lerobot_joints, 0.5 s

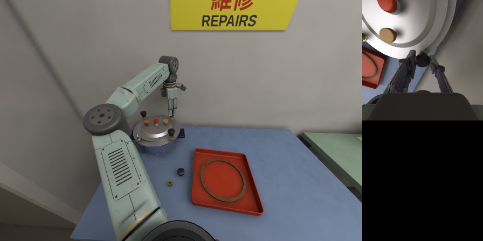R joints -39 106 82 70 78 103 39, 826 24 182, 0 0 -100, 95 30 0, 32. Torso joints 618. Base. Camera 243 -4 561, 79 -4 -61, -5 -100 0
{"j1.pos": -38.7, "j2.pos": 105.8, "j3.pos": 81.6, "j4.pos": 69.8, "j5.pos": 77.7, "j6.pos": 103.2, "j7.pos": 39.0, "grip.pos": 27, "t1.pos": 618.1, "forward.pos": 0.0, "left.pos": 0.0, "turn_left.pos": 0.0}

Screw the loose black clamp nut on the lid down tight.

{"j1.pos": -38.6, "j2.pos": 105.0, "j3.pos": 80.6, "j4.pos": 70.1, "j5.pos": 78.8, "j6.pos": 103.8, "j7.pos": 103.9, "grip.pos": 18, "t1.pos": 618.9, "forward.pos": -0.2, "left.pos": 0.0, "turn_left.pos": 0.0}
